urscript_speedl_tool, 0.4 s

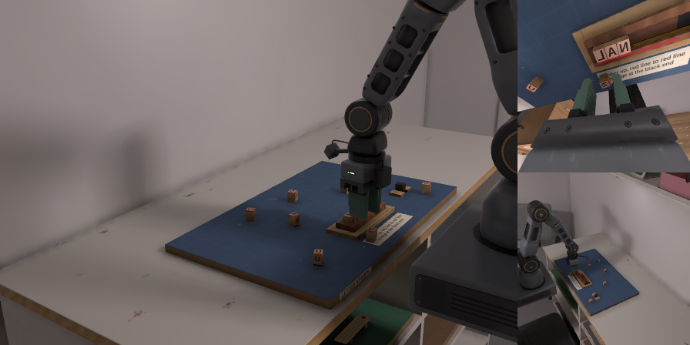R 197 464 1080, -1 100 0, 70 1 71, 30. Base. Camera 546, -1 33 94, 100 3 0

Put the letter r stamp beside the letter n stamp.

speedl(in_tool([-0.017, -0.018, 0.022, 0.00, 0.00, -0.52]), a=5)
rq_move(174)
set_base([0.000, 0.000, 0.000])
